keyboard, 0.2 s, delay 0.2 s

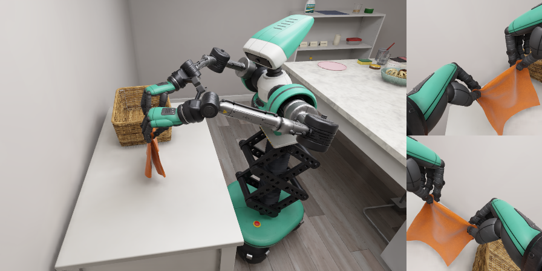R -188 438 768, -34 88 -33, -82 -44 -36, 0, tips 17 37 123, 22 50 126, 4 45 124, -13 47 122, -28 49 109. L -160 435 648, -45 88 14, 89 45 4, 0, tips 16 -38 124, 22 -50 126, 8 -49 125, -13 -47 122, -28 -49 109. Camera 634, 0 56 83, 100 -1 0

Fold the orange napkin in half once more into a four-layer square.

L> thumb -2 11 7 index 1 -6 4 middle -1 -3 2
